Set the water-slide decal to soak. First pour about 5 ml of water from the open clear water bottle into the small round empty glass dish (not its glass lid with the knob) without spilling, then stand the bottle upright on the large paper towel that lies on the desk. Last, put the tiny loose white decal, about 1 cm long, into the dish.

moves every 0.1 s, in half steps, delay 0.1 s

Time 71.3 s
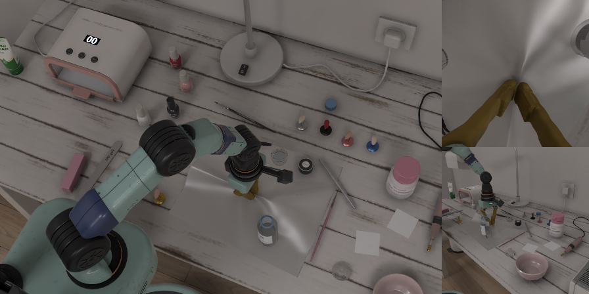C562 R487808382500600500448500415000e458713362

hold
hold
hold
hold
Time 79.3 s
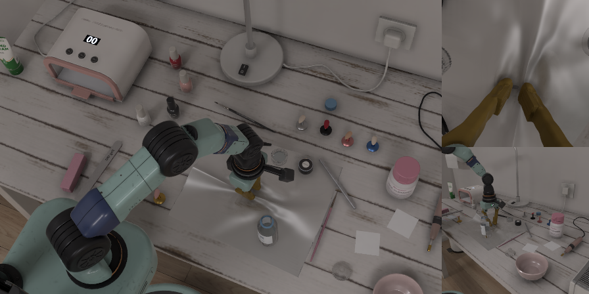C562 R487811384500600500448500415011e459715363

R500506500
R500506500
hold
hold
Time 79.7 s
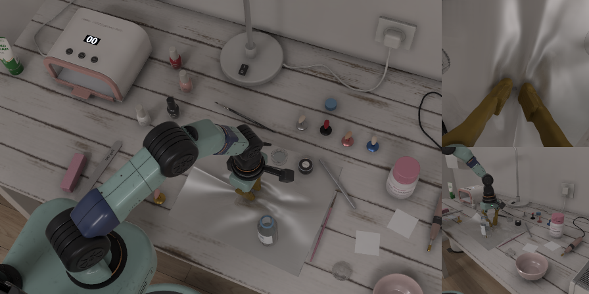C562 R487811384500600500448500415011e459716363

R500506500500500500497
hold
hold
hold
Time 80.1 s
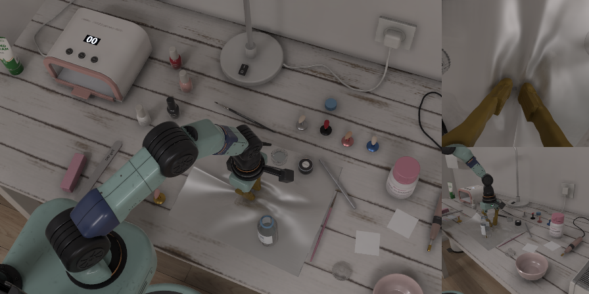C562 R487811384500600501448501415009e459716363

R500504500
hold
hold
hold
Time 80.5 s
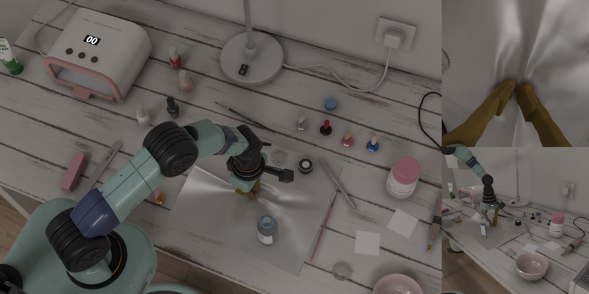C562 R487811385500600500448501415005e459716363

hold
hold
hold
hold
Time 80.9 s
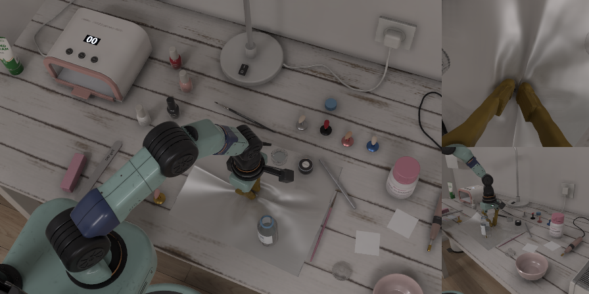C562 R487811385500600500448501415005e459716363

hold
hold
hold
hold
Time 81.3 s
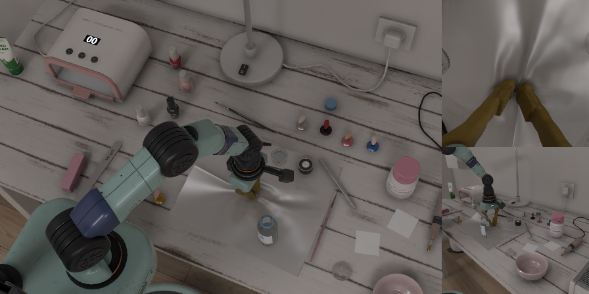C562 R487811385500600500448501415005e459716363

hold
hold
hold
hold
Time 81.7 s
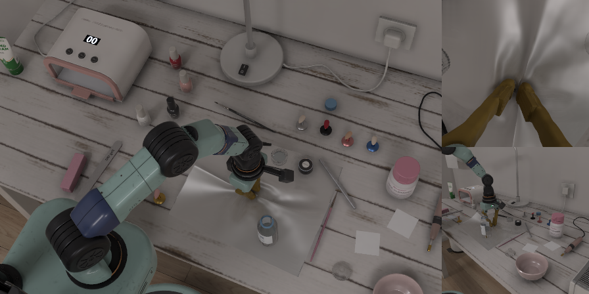C562 R487811385500600500448501415005e459716363

hold
hold
hold
hold
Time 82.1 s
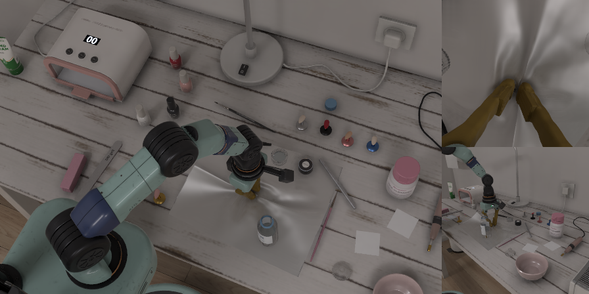C562 R487811385500600500448501415005e459716363

hold
hold
hold
hold
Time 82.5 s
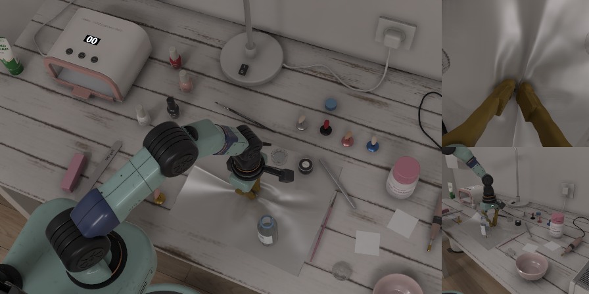C562 R487811385500600500448501415005e459716363

hold
hold
hold
hold
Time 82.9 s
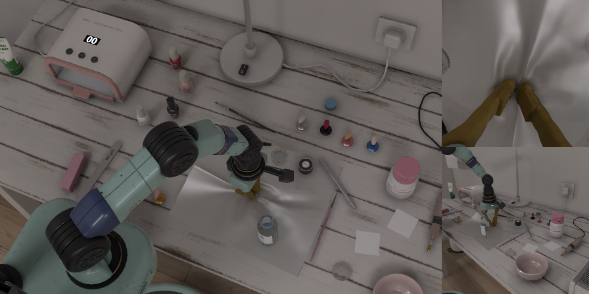C562 R487811385500600500448501415005e459716363

hold
hold
hold
hold
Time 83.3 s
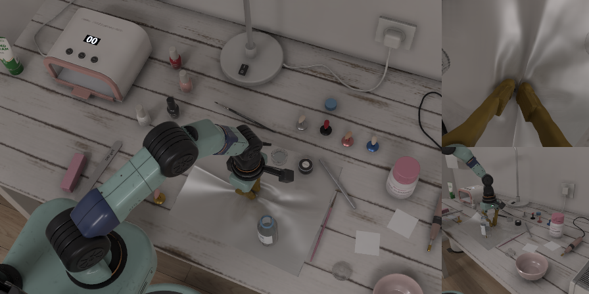C562 R487811385500600500448501415005e459716363

hold
hold
hold
hold
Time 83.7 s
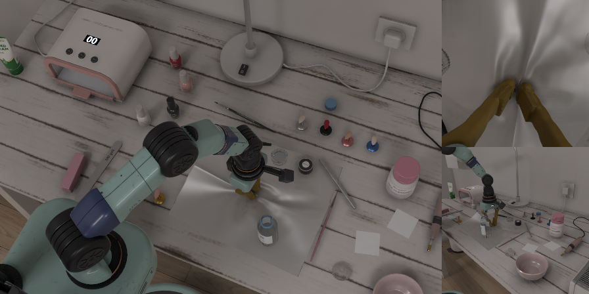C562 R487811385500600500448501415005e459716363

hold
hold
hold
hold
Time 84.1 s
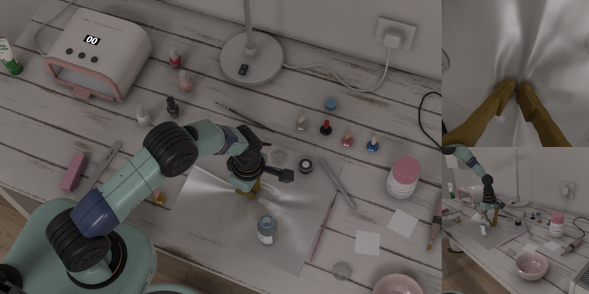C562 R487811385500600500448501415005e459716363

hold
hold
hold
hold
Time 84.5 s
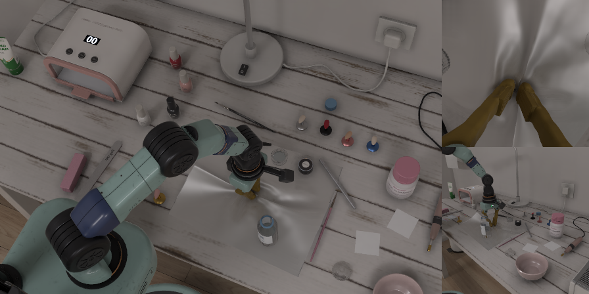C562 R487811385500600500448501415005e459716363

hold
hold
hold
hold
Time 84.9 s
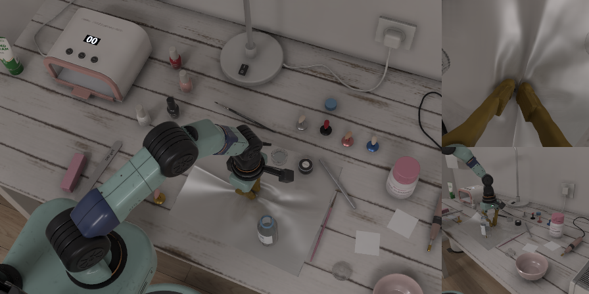C562 R487811385500600500448501415005e459716363

hold
hold
hold
hold
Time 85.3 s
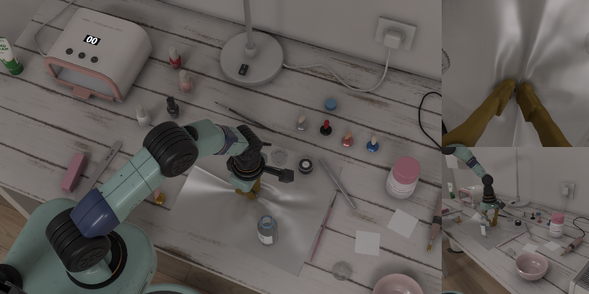C562 R487811385500600500448501415005e459716363

hold
hold
R500504500495500504500
R500502500491500505500
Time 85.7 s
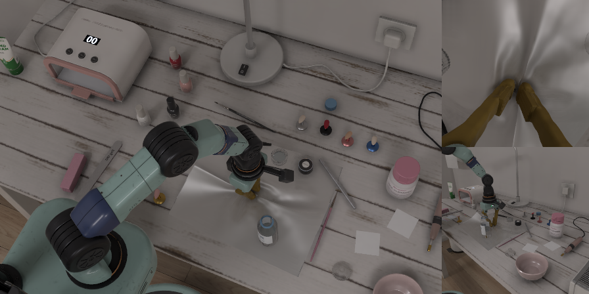C562 R487811385500600500448501415005e459716363

R500502500489500506500
R500502500490500507500
R500502500490500507500
R500502500489500506500
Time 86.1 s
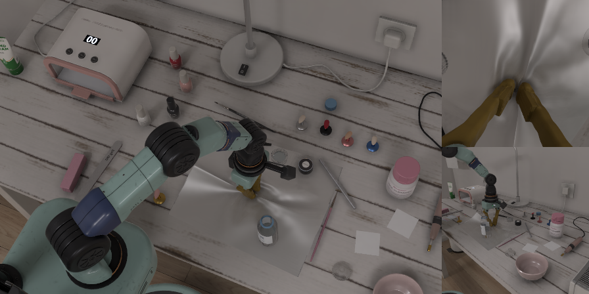C562 R487811385496600494448493415005e459719365

R500502500493500504500
hold
hold
hold
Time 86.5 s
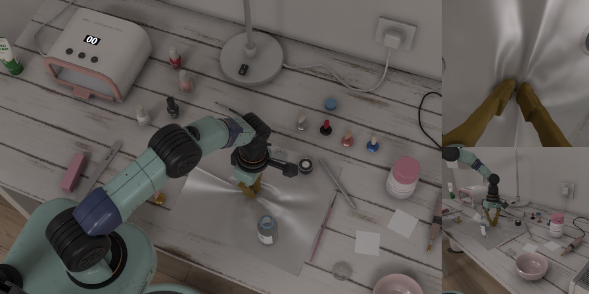C562 R487811385493599489448487415005e459722366

hold
R500502500500500500497
hold
hold
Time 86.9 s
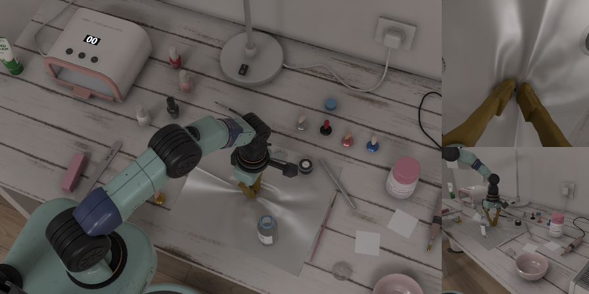C562 R487811385493599489448487415005e459722366

R500502500498500501506
hold
hold
hold
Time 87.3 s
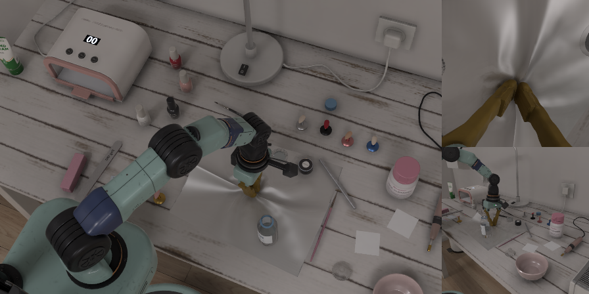C562 R487811385493599489448487415000e459723366

hold
hold
hold
hold
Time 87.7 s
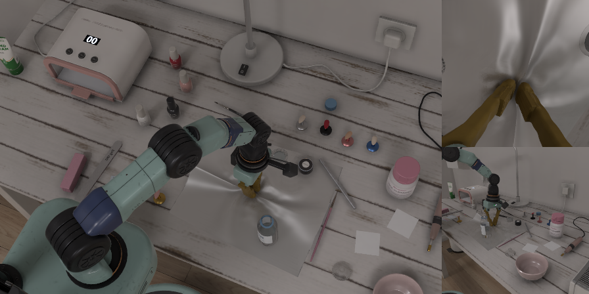C562 R487811385493599489448487415003e459723366

hold
R502502499505500496500
R502502499509500495500
R500502500511500494500
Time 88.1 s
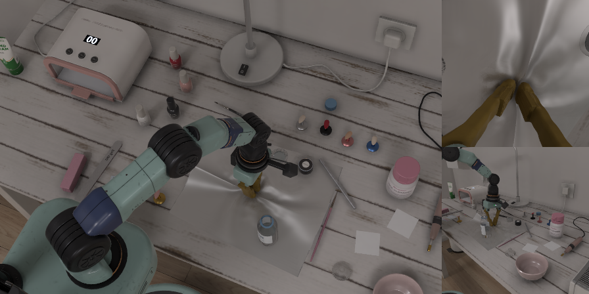C562 R487811385494599490448488415003e459722365

R500502500511500494500
R500502500510500493500
R500502500508500493500
R500502500505500496500
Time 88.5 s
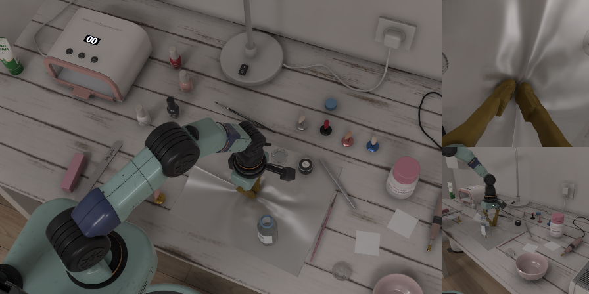C562 R487811385499600498448497415003e459717364

hold
hold
R500502500500500500495
hold
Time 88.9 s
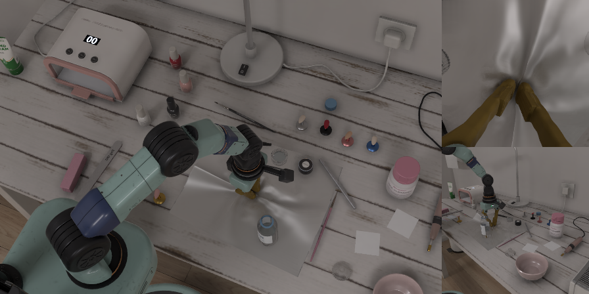C562 R487811385500600500448500415003e459716363

hold
hold
hold
hold
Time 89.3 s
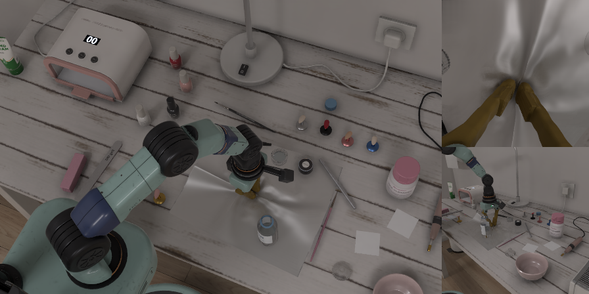C562 R487811385500600500448500415003e459716363

hold
hold
hold
hold
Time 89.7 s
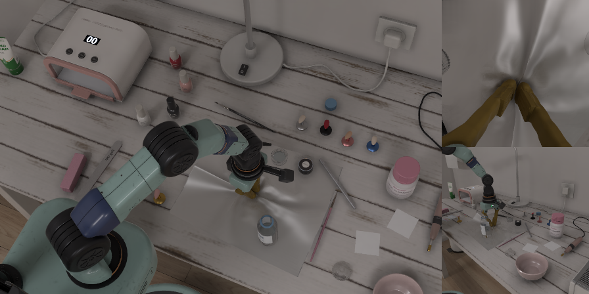C562 R487811384500600500448500415000e459716363

hold
hold
hold
hold
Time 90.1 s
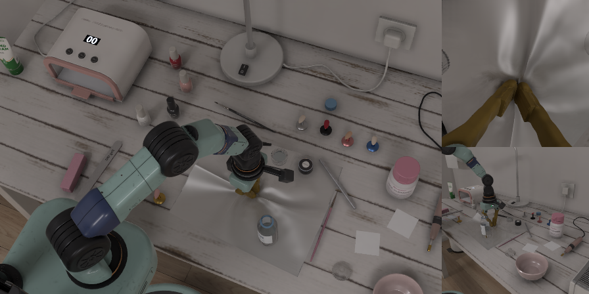C562 R487811384500600500448500415000e459716363

hold
hold
hold
hold
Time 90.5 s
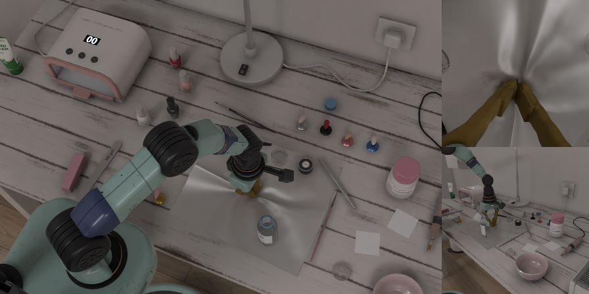C562 R487811384500600500448500415000e459716363

hold
R500498500
R500494500
R500492500
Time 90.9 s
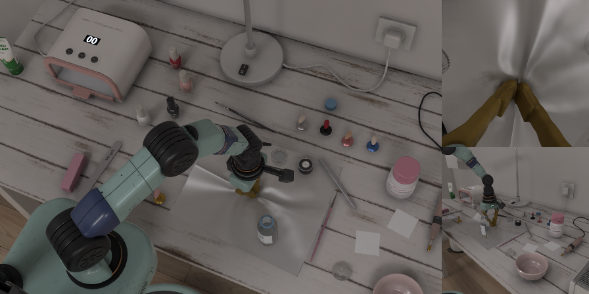C562 R487811384500600500448500415000e459716363

R500490500
R500490500
R500490500
hold
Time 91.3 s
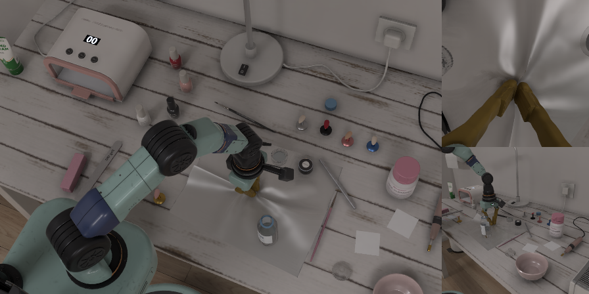C562 R487809385500600500448500415000e458714363

hold
hold
hold
hold
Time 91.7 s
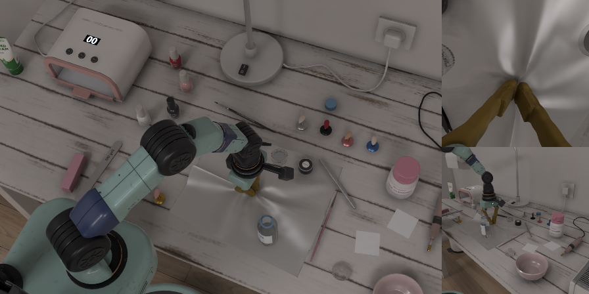C562 R487809384500600500448500415000e458714363

hold
hold
hold
hold
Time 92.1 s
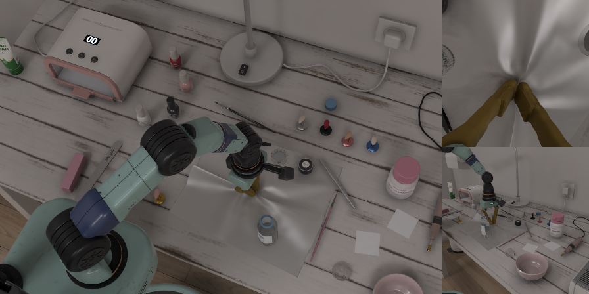C562 R487809384500600500448500415000e458714363

hold
hold
hold
hold
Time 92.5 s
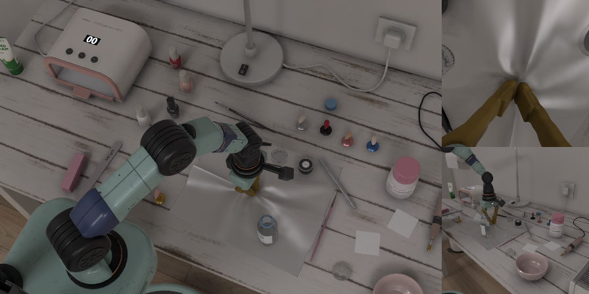C562 R487809384500600500448500415000e458714363

R500496500
R500492500
R500490500
R500488500
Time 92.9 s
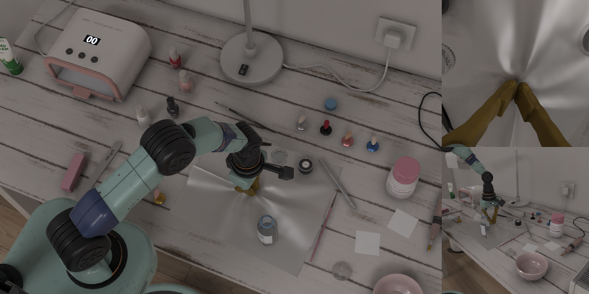C562 R487808384500600500448500415000e458713363

R500486500
R500486500
R500488500
R500490500
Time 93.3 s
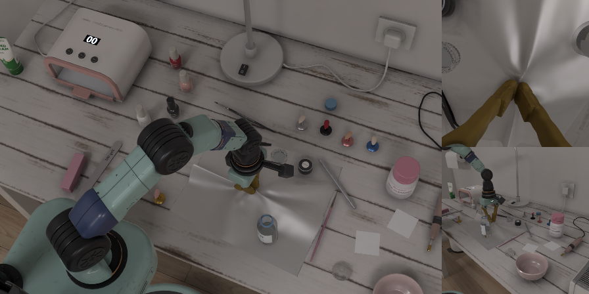C562 R487805384500600500448500415000e457712362

R500494500
hold
hold
hold
